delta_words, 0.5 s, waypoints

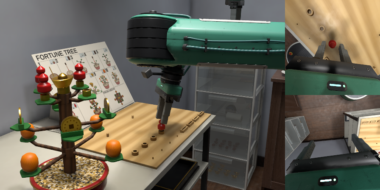R 391 88 1369, 0 100 0, -42 0 -91, 110. L 61 366 987, -20 98 -6, -27 0 96, 39. Base. Camera 431, 0 28 96, 100 1 0

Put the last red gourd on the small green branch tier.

R left 1 near 1 tipaway 0 L left 1 down 32 tipaway 0 B500500500
